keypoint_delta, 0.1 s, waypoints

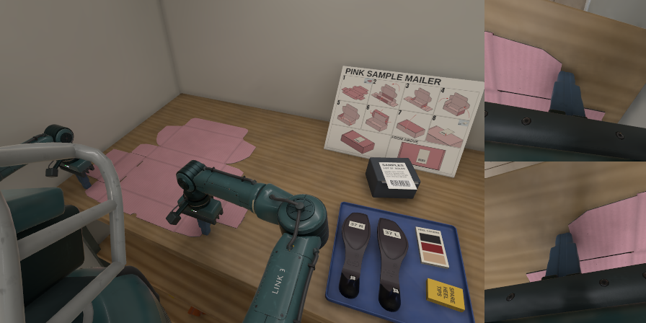R -148 683 516, 1 100 -2, -90 2 44, 0. L -587 683 727, -1 100 0, -90 0 44, 0. Base. Camera 695, -4 64 76, 100 6 0

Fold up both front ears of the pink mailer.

R511501489498500503498500503 L519501488502500499502500499 B500500500
